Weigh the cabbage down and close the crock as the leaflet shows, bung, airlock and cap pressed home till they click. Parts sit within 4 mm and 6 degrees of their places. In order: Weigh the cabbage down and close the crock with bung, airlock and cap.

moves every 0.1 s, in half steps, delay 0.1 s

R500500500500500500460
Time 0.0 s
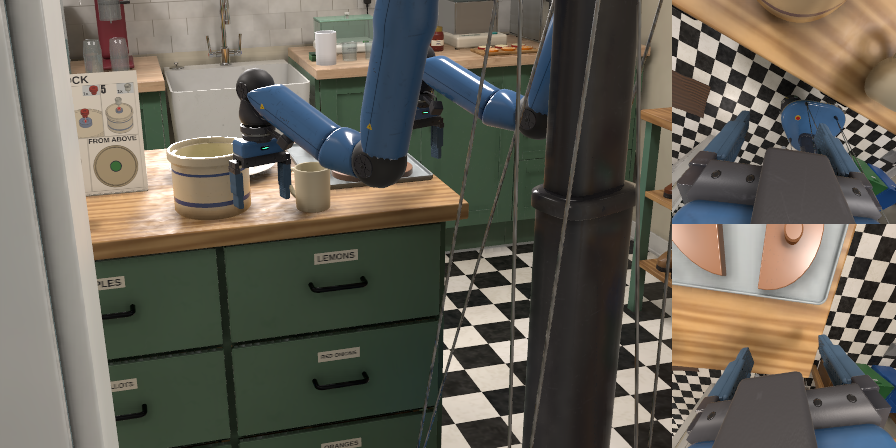C520 R546639734500600500585500553094e602601682 L461639667500600500585500553094e518604617

R502494500502502502460 L494500492500498502500
R506486502506502508460 L485498483502492502500
R514476503513506513500 L478498473504490504500
R522464505517512517467 L478500469504488504500
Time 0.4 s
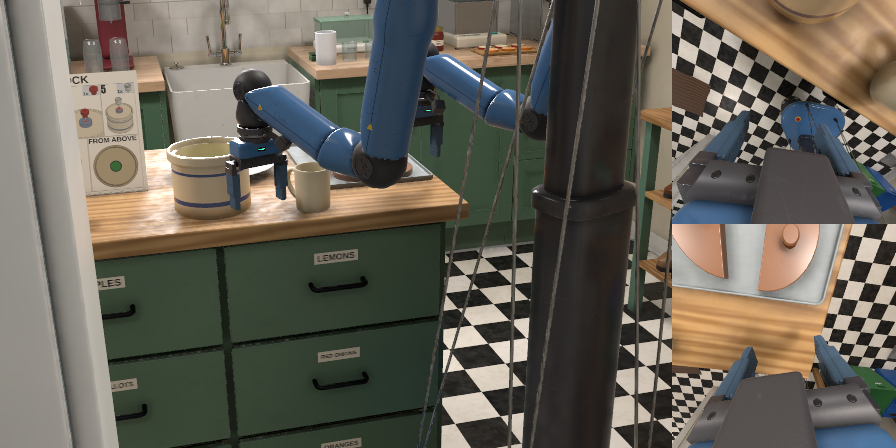C520 R547636735495600505586502551069e605602679 L458639664498600502582500557094e519604616

R535446510517520517500 L485500477502490504500
R549430515515528515500 L493498490
R567436520513532511500
R586452527510534507500
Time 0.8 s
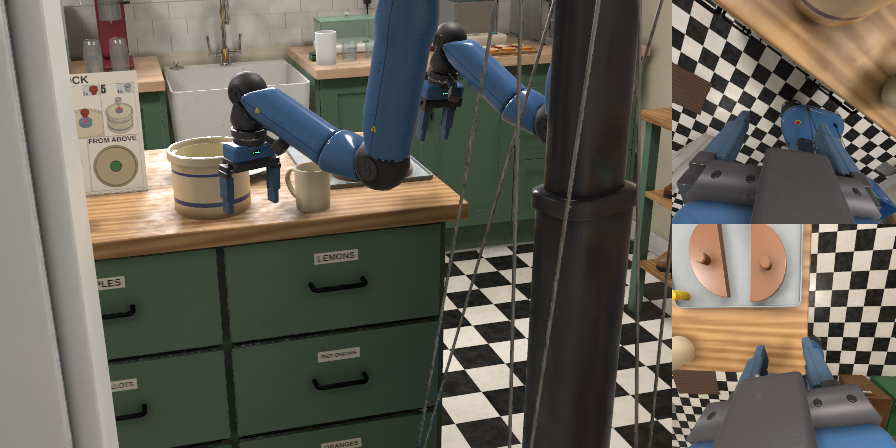C520 R560622739485597520595508531050e613604674 L456639661497600503580501560094e519604614

R598472532508534503500
R604490534506536502500
R606500531504536500500
R606500531502536498500
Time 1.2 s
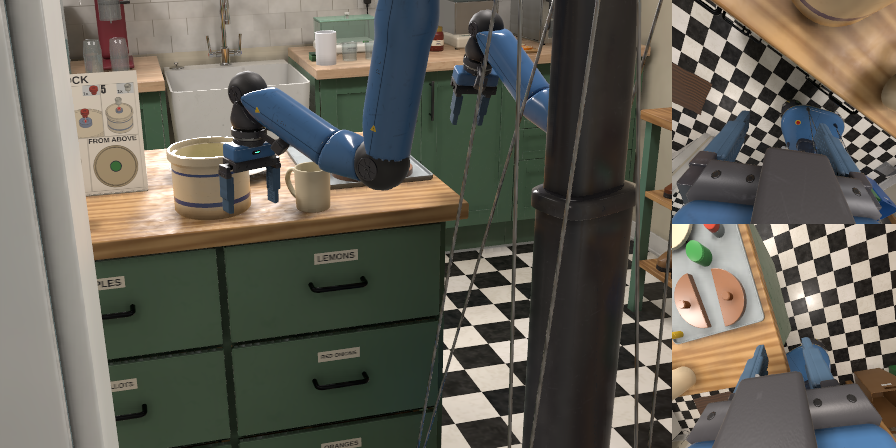C520 R580619745489596527599509508050e619605669 L456639661497600502580501560094e519604615

R606500533500536498500
R606502533500536498500
R606502533500536496500 L500500500
R608502533500534496500
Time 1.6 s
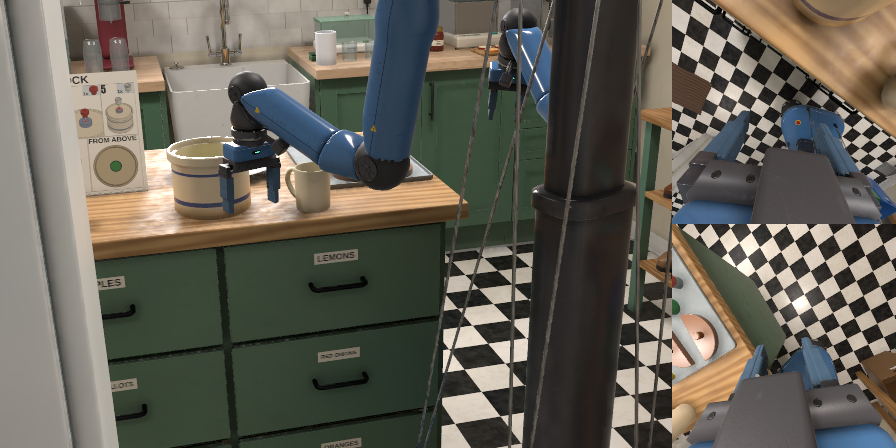C520 R606619754498596529597508478050e620605670 L456639661497600502580501560094e519604614

R608500533500534498500
R608500533500536498500
R608502533498536498500
R606502533498536498500
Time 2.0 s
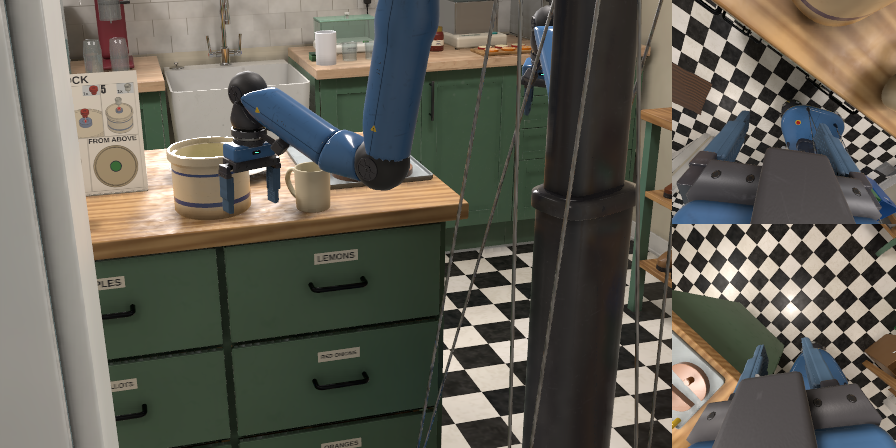C520 R627619760505596528590508456050e622604676 L456639661497600502580501560094e519604614

R604500534498536498500
R600500532496534498500
R584500527496526498500
R557500518496516498500
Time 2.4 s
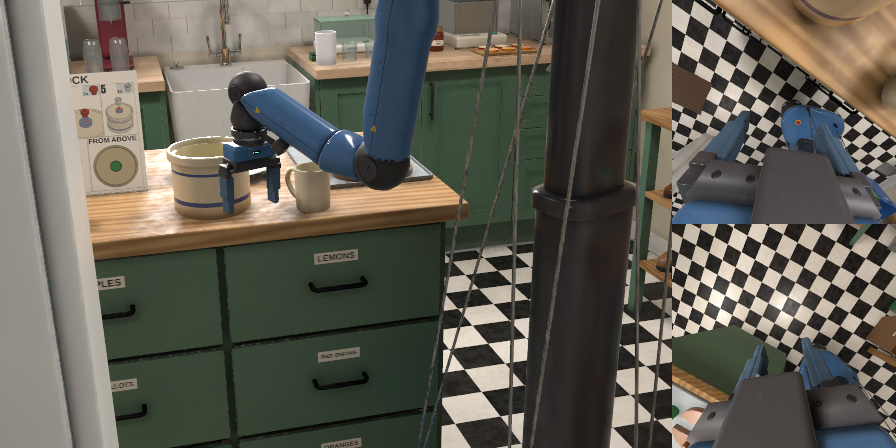C520 R647619767511597523577506436050e627602685 L456639661497600502580501560094e519604614

R533500510496510500500
hold
R502498500
hold
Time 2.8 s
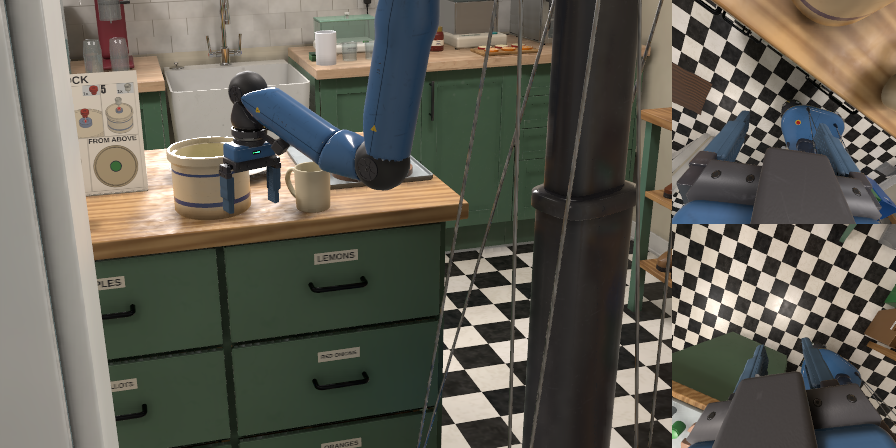C520 R652619768512597521574506433050e628601688 L456639661497600502580501560094e519604614

hold
B500500503
B499499511
B498498522
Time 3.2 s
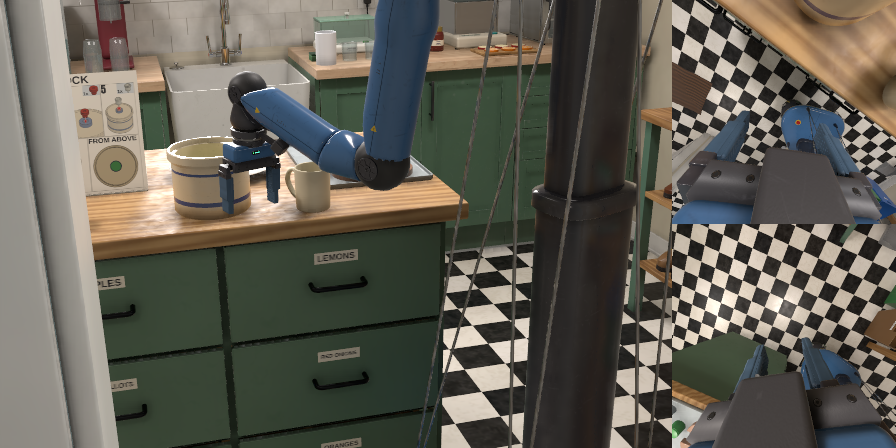C520 R648619770512597522575505434050e627601689 L455639658497600502578501562094e519604613

B496498533
B495497543
B495496551
B494495559
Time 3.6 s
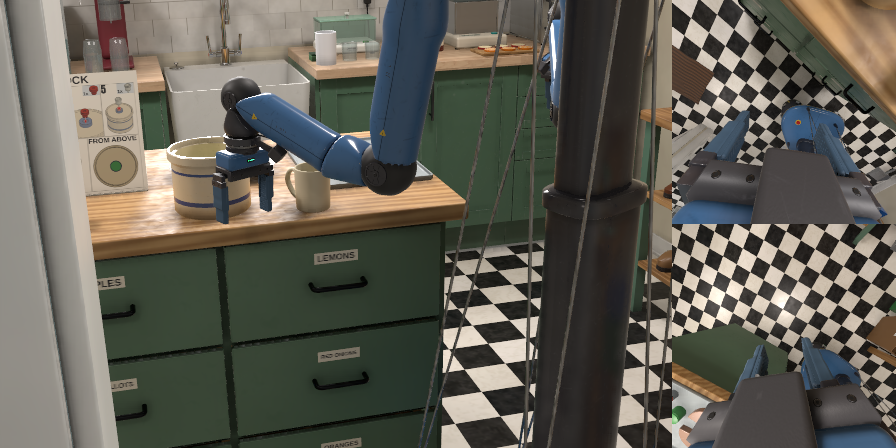C520 R629619776509597523584505446050e620601692 L453639638496600502569501573094e523604604

B493495566
B493495572
B493494575
B492494577
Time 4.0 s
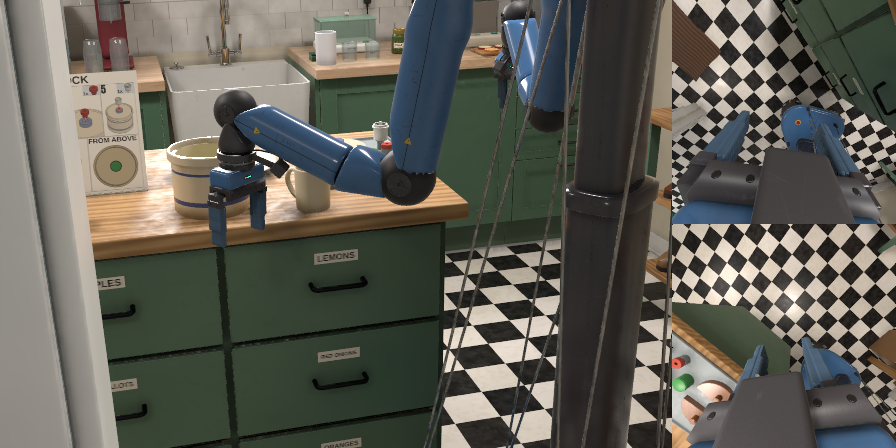C520 R601619780504597524593505463050e607601697 L455639611496600501554501584094e531604589

B492494578
B493494576
B493494573
B493495569
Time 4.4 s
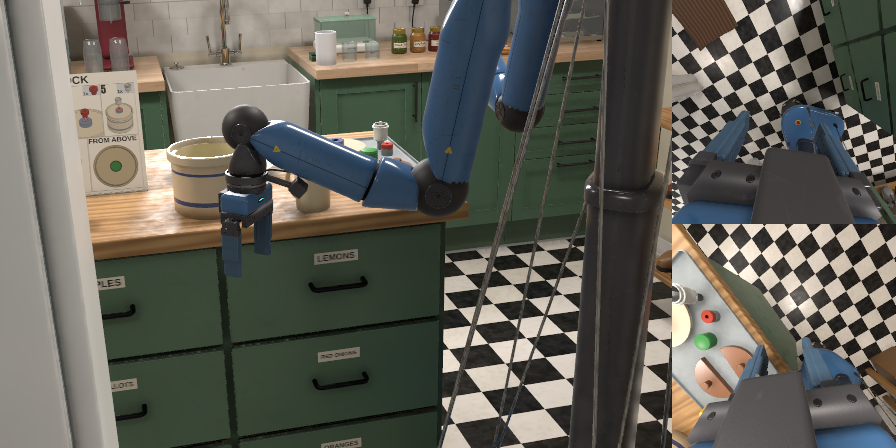C520 R563619777498597524599505488050e592601698 L466639576496600500530501595094e543604576

B494495563
B495496556
B495497547
B496497538
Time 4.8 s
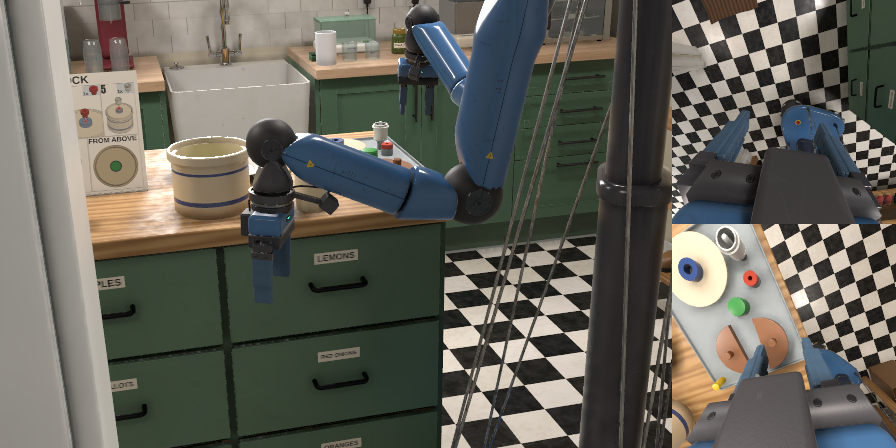C520 R540619770494597524600505504050e581601696 L477639555496600500514501599094e554604568

B497498528
B498499517
hold
hold
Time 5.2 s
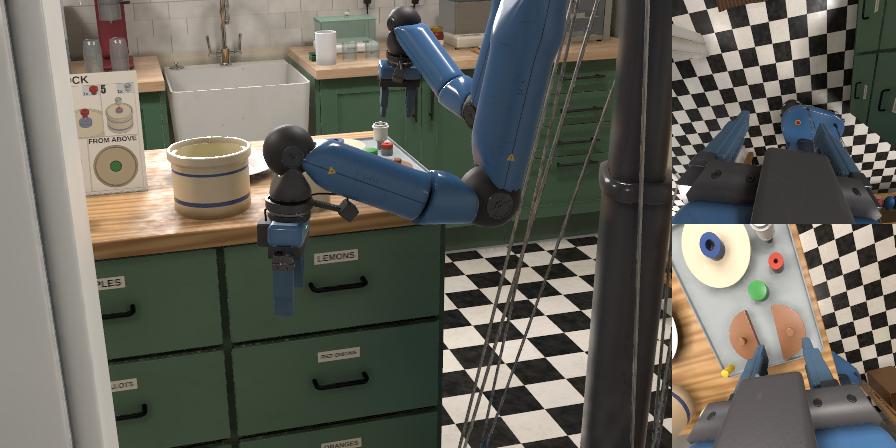C520 R535619767493597524600505508050e578601696 L480639551496600499510501600094e558604566

hold
hold
hold
hold
R500504500 L500506500
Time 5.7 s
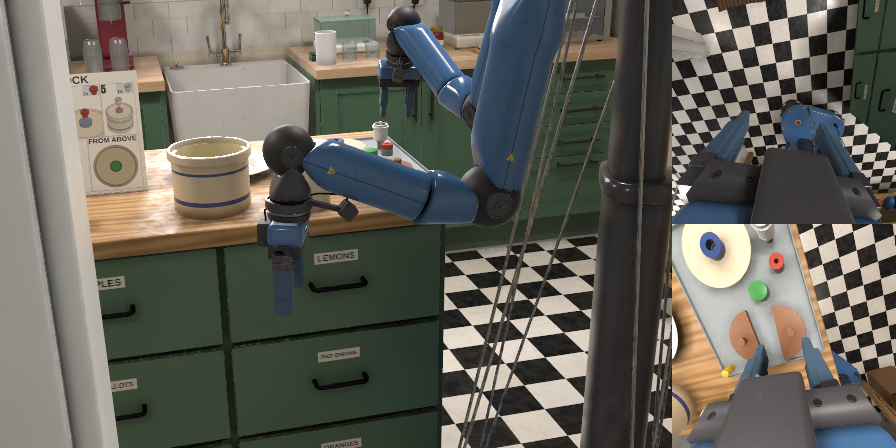C520 R535619767493597523600505508050e578602696 L480639551496600499510501599094e558604566

R500520500e500518500 L500520500e500518500
R500536500e500536500 L500536500e500536500
R500546500e500544498 L500544500e502544500
R500544500e500542498 L500542500e502542500
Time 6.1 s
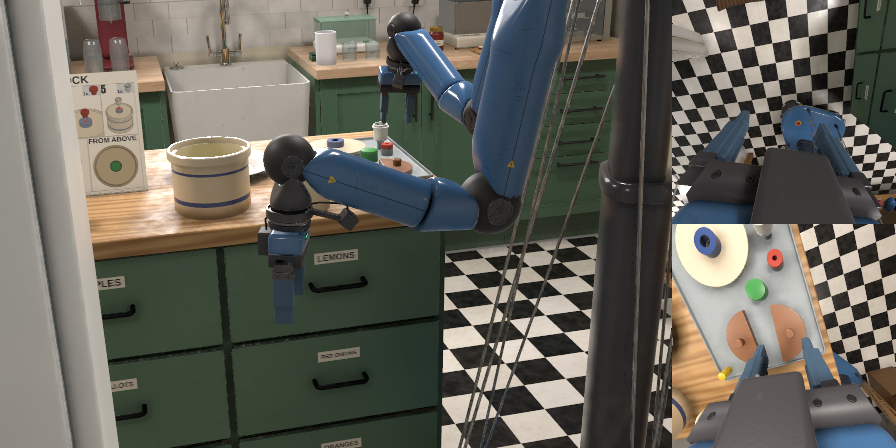C520 R535625767493597523600505508050e578608695 L480645551496600499510501599094e558610566

R500536500e498540502 L502536500e500542500
R500520500e496530504 L502520500e498530500
L500506500
hold
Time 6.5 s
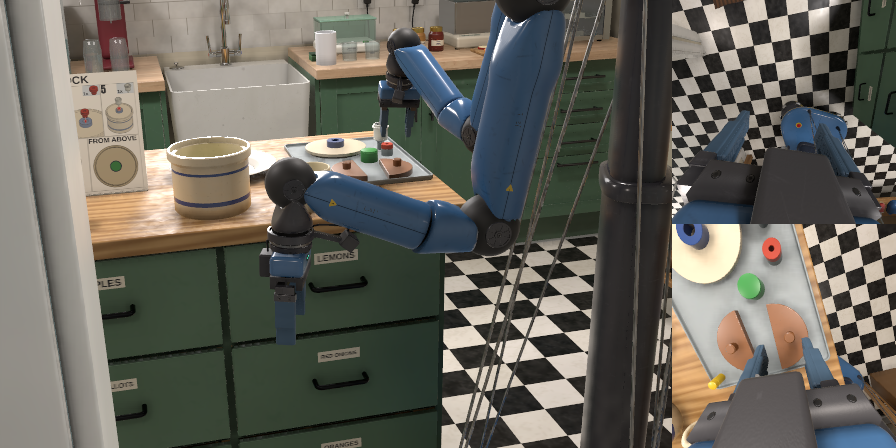C520 R535632767493597524600505508050e578614696 L480651551496600499510501599094e558617566

hold
hold
hold
R504516500496500498492
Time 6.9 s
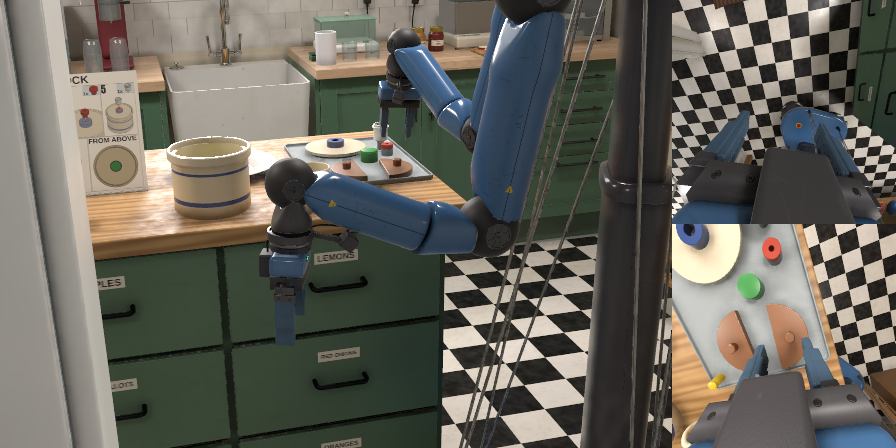C520 R535632767493597524600505508050e578614696 L480651551496600499510501599094e558617566

R506534502492500495500
R506552502488500493500
R506560502488500493500
R504556500492500495500
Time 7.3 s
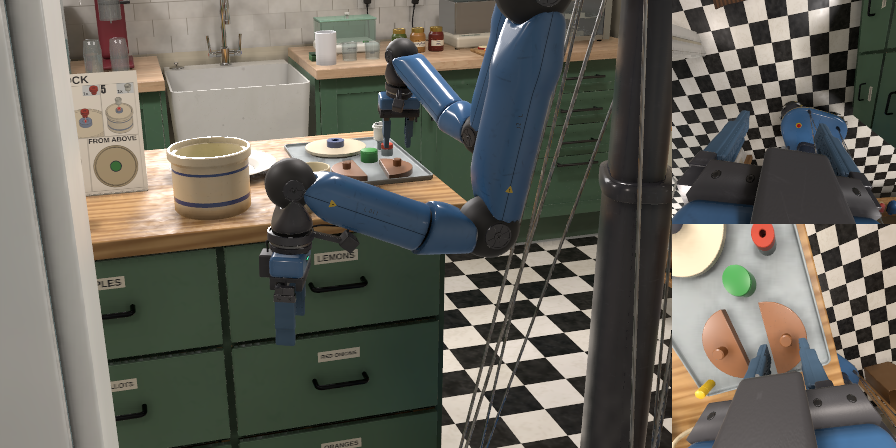C520 R536644768498599515600501508042e578614696 L480651551496600499510501599094e558617566

R502544500
R502528500
R500516500500500500460
R500508500500500500460
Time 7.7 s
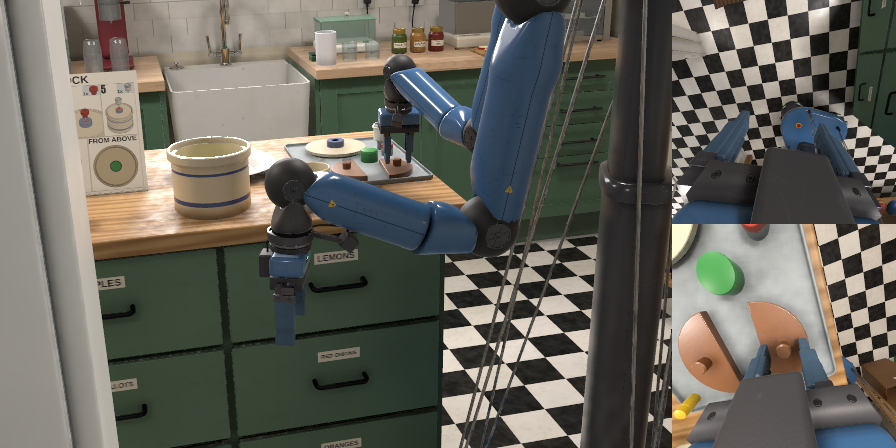C520 R536650768499599514600500508042e578614695 L480651551496600499510501599094e558617566

R500504500500500500460
R500502500500500500464
hold
hold
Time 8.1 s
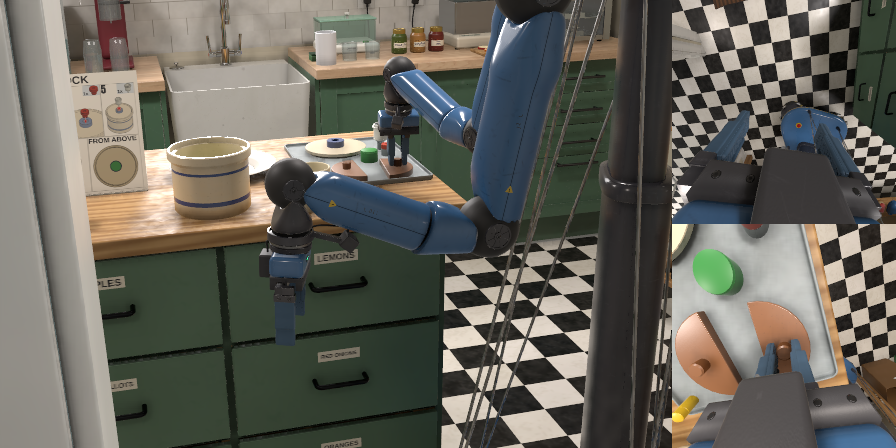C520 R536650768499599514600500508021e578614695 L480651551496600499510501599094e558617566

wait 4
R500488500502500502500
R500472498506500504500
R502448498514500507500
R502428496521500511500
R493410490521496513500
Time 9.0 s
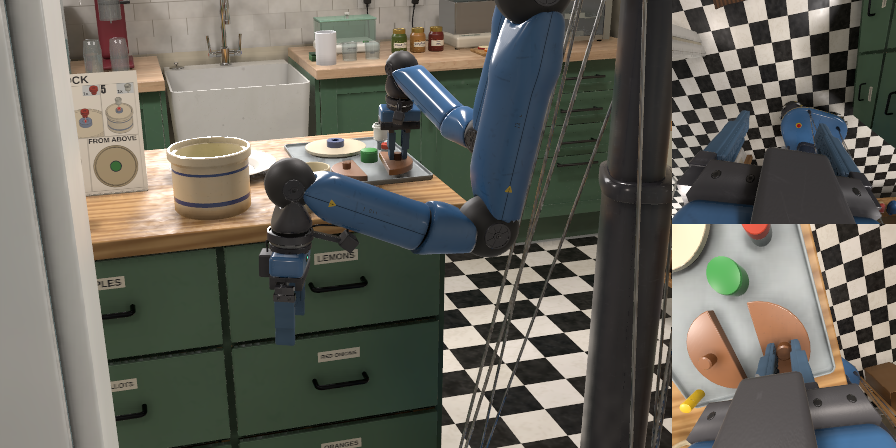C520 R536640767493597523600505508021e580615692 L480651551496600499510501599094e558617566

R481402485521488513500
R456414477517480509500
R434434470510474503500
R418454465504470502500
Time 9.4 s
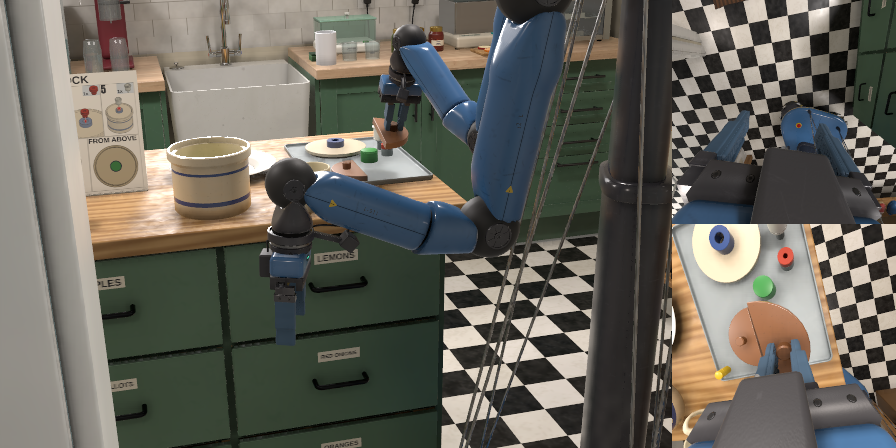C520 R528622762483593533597509523021e577615692 L480651551496600499510501599094e558617566

R409470460502468502500
R405478458504468502500
R407478456504468502500
R407476456502470502500
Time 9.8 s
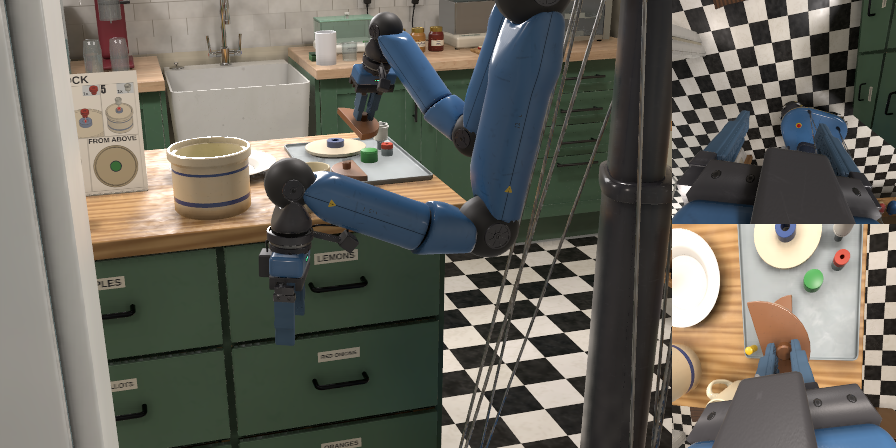C520 R507616753475592531588509546021e569612694 L480651551496600499510501599094e558617566

R407476458502470500500
R407478458502468498500
R405478458500468498500
R405478458500470496500
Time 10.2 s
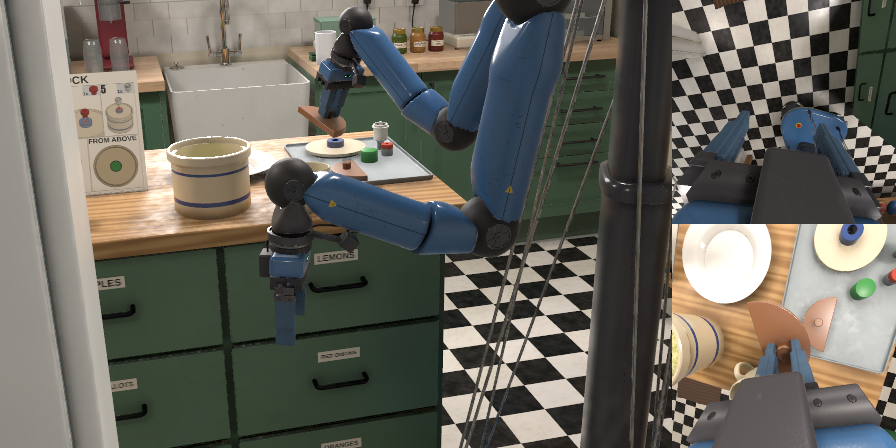C520 R486612743470592525575507565021e557608696 L480651551496600499510501599094e558617566

R405480458500470496500
R403484458500468494500
R403486458500468492500
R405488460497470488500
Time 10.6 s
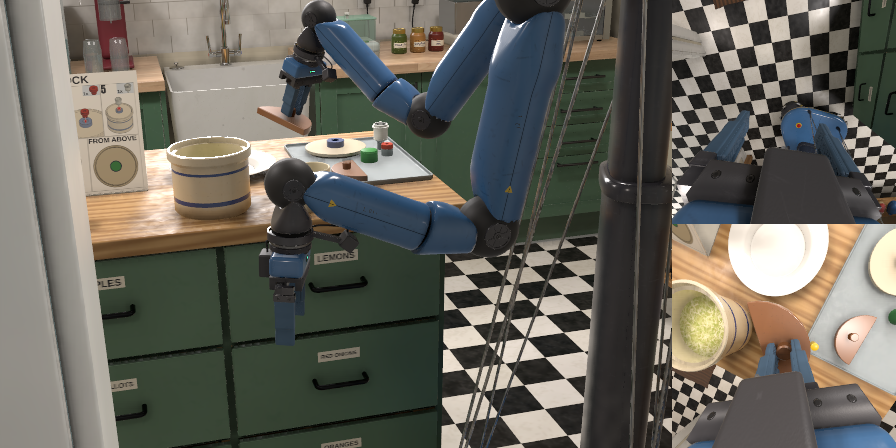C520 R468609735470594518560504580021e542599697 L480651551496600499510501599094e558617566

R405490460495472484500
R407490462495472482500
R412490463495472480500
R418492465495474484500
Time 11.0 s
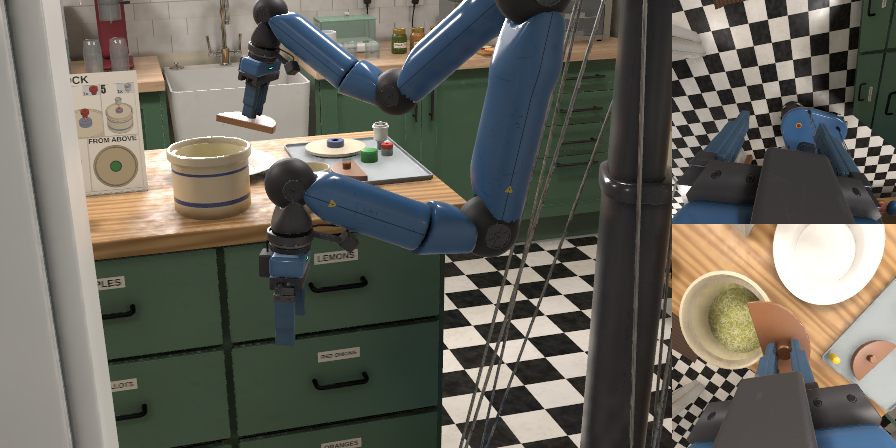C520 R444608725482598508539500592021e524583697 L480651551496600499510501599094e558617566

R424496467495476488500
R446506477498484494500
R471514488
R490514497500498500500
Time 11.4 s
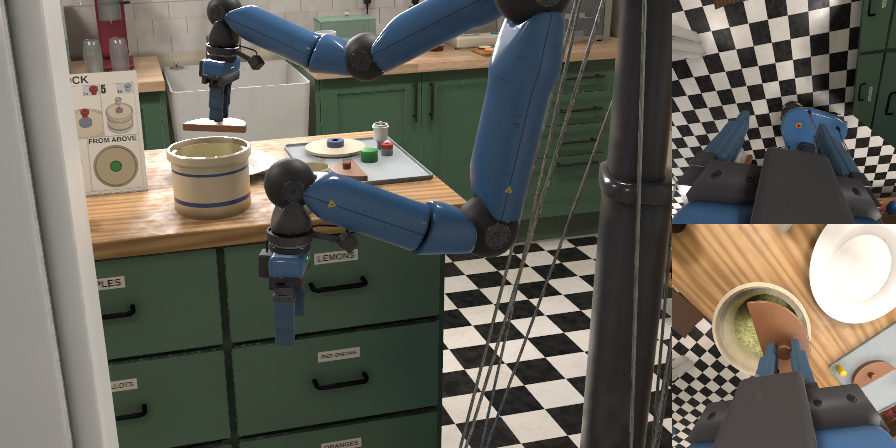C520 R432609719487599504528500596021e515570696 L480652551496600499510501599094e558617566

R498508500
R502504502
hold
hold
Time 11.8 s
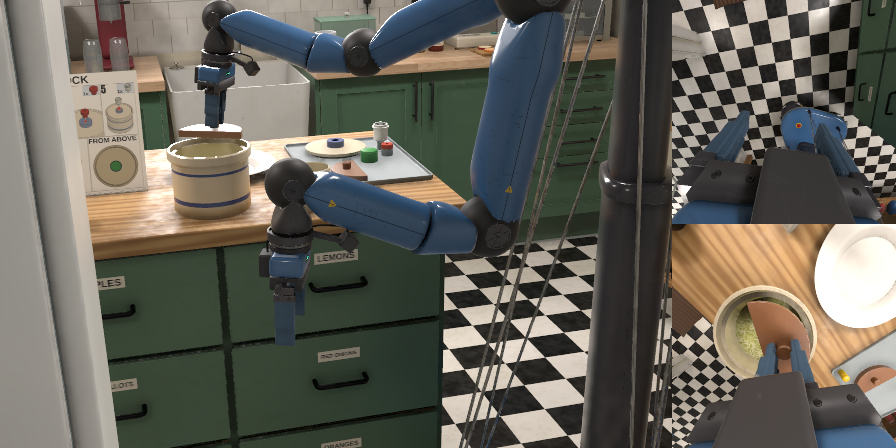C520 R432611719487599504527500596021e515570696 L480651551496600499510501599094e558617566

hold
hold
R502496500
R502494500
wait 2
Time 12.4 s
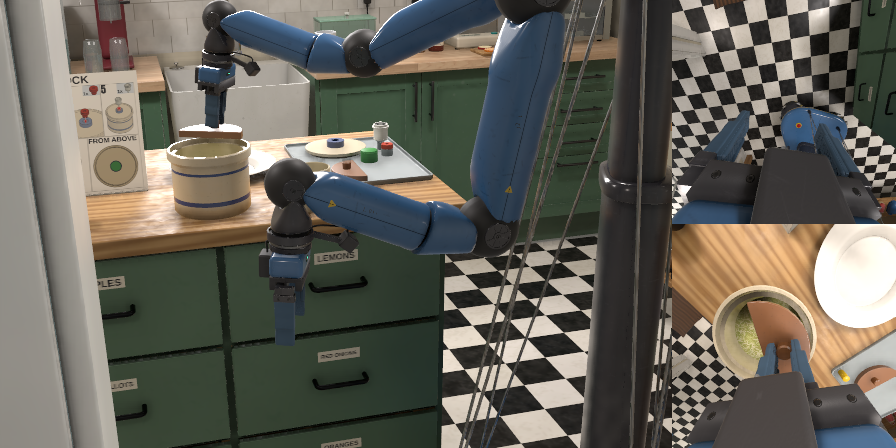C520 R432611719487599504527500596021e515570696 L480651551496600499510501599094e558617566

hold
R500516500
R496536500
R498550500
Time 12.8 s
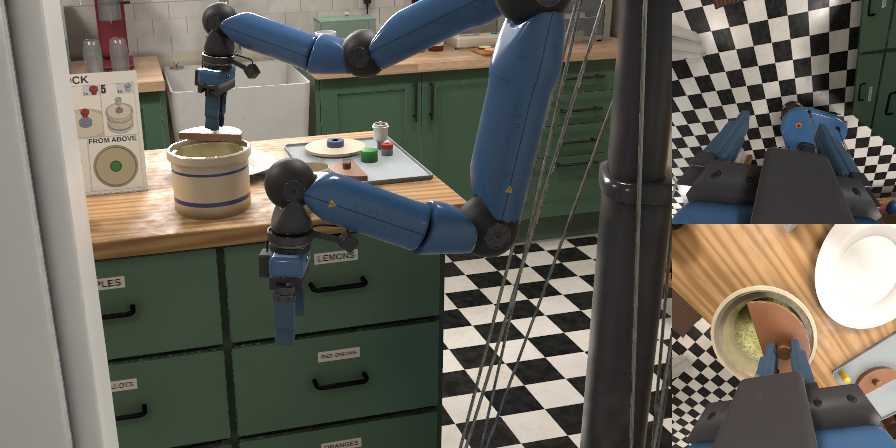C520 R431615719487599504527500596021e515570696 L480651551496600499510501599094e558617566

R500554500
R502554500
R502546500
R502532500
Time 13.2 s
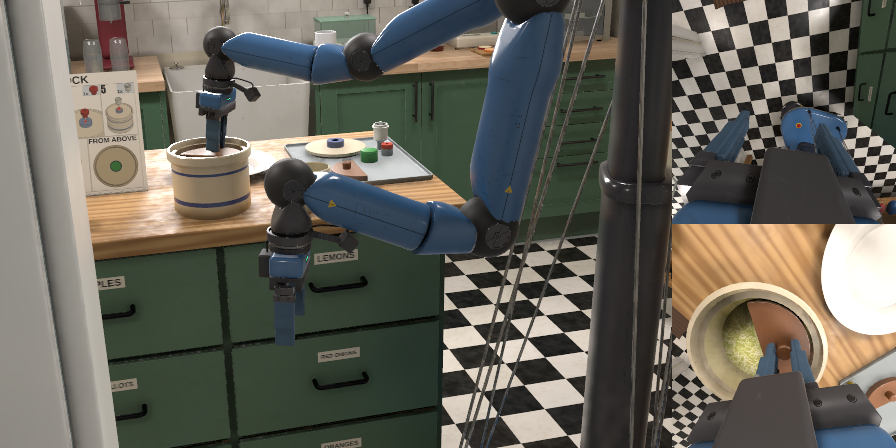C520 R431628720487599504527500596021e516572695 L480651551496600499510501599094e558617566

R502520500498500502513
R500508500
R500502500500500500500
hold
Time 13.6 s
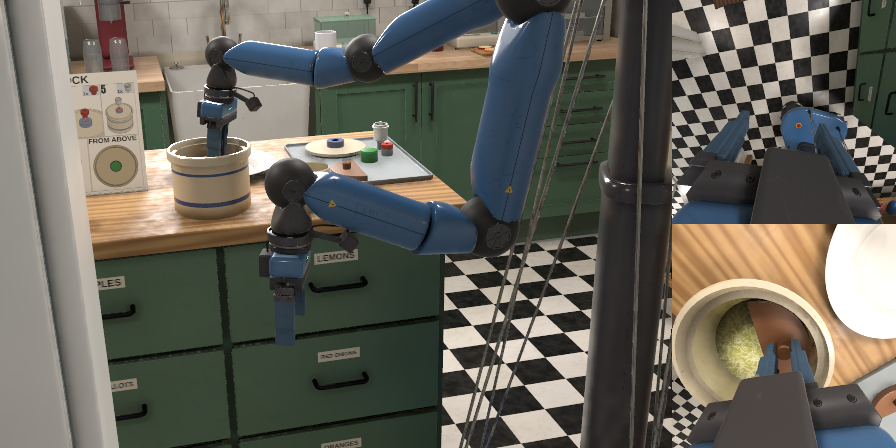C520 R431630720486599504527500596034e516572696 L480651551496600499510501599094e558616566

hold
hold
R502500500
hold
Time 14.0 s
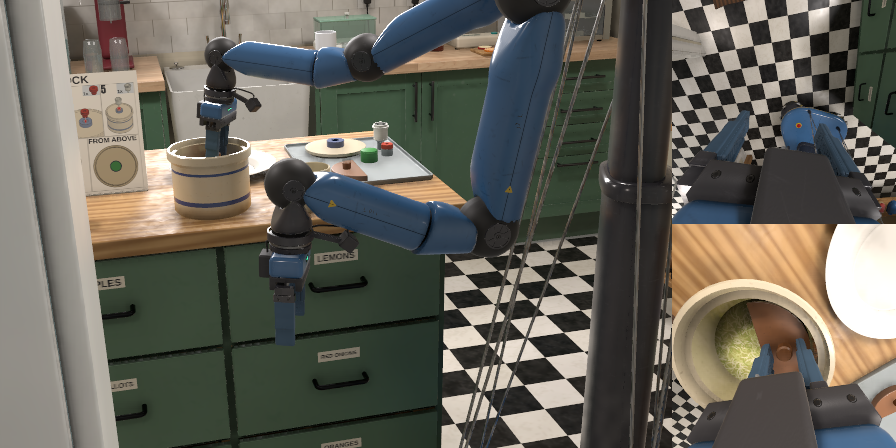C520 R431630720486599504527500596034e516572696 L480651551496600499510501599094e558617566

hold
hold
R500482500
R500460500
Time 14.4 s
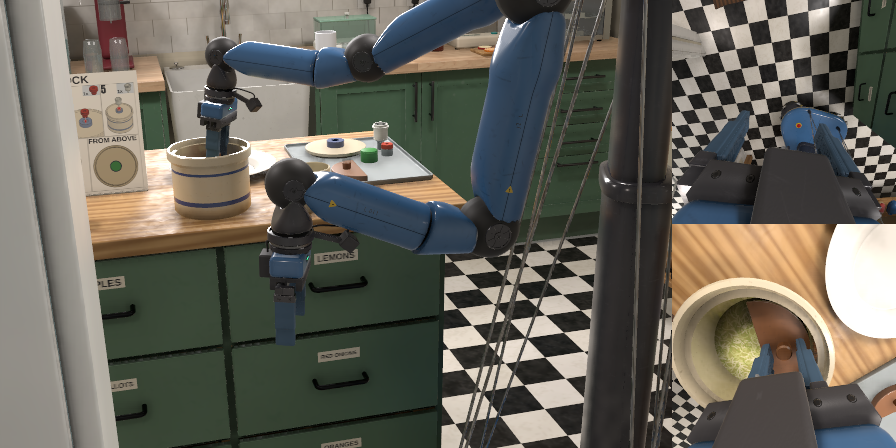C520 R431628720486599504527500596034e516572696 L480651551496600499510501599094e558617566

R502438500500502500500
R506426502500504500508
R523436513500512500500
R546456527500520498500
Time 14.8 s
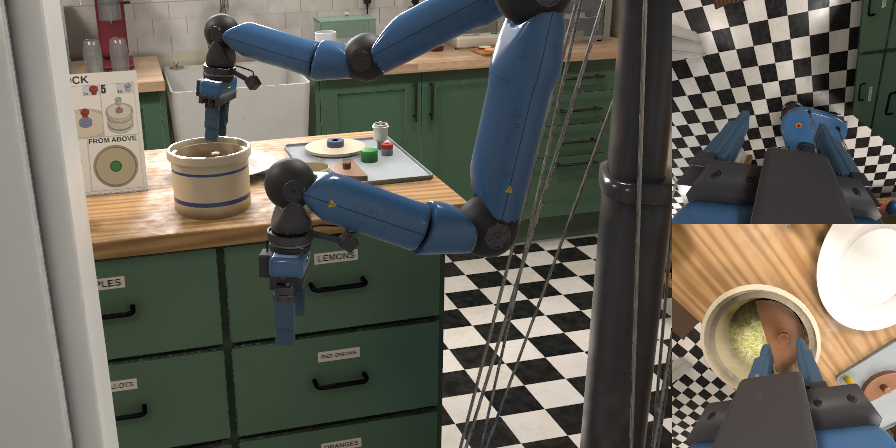C520 R435614721486599505534500594034e517573696 L480651551496600499510501599094e558617566

R569482540500526498500
R583498549500530500500
R592508554500530504500
R592510554502530508500
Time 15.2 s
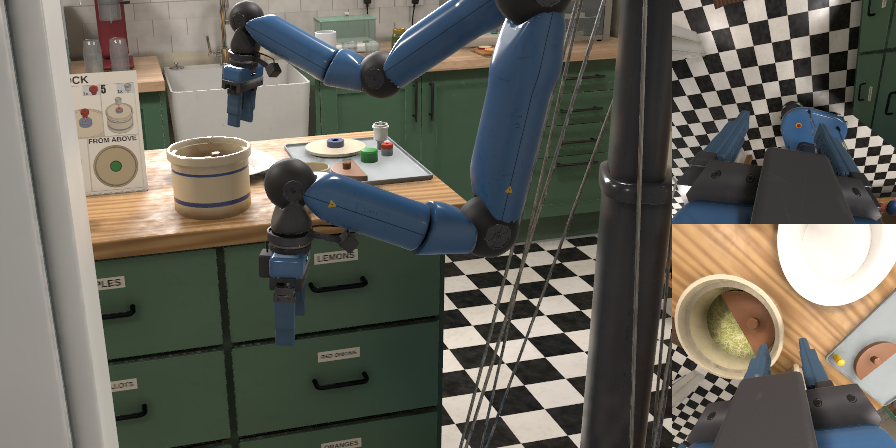C520 R450613731486599507551501586042e527585700 L480651551496600499510501599094e558617566

R591512552505532510500
R589514551505532510500
R587518551502530508500
R587522551502530506500
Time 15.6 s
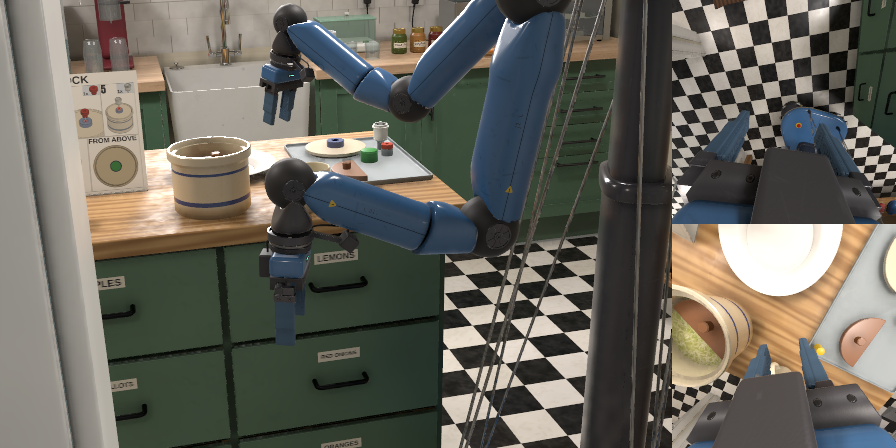C520 R472616744481597514571504570042e542598701 L480651551496600499510501599094e558617566

R587522551500532504500
R587522551500532502500
R587524551498530500500
R587528551498530498500
